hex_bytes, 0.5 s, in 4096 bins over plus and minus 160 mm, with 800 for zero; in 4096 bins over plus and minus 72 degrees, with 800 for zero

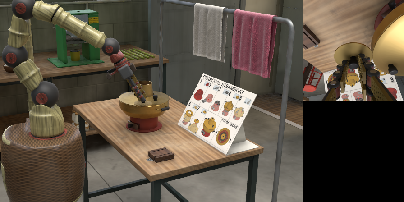R -44 622 1944, 50 86 4, -9 1 100, 20. Base. Camera 1620, 0 31 95, 100 0 0

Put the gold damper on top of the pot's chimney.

578C9152C70B7FE656FFF800800800
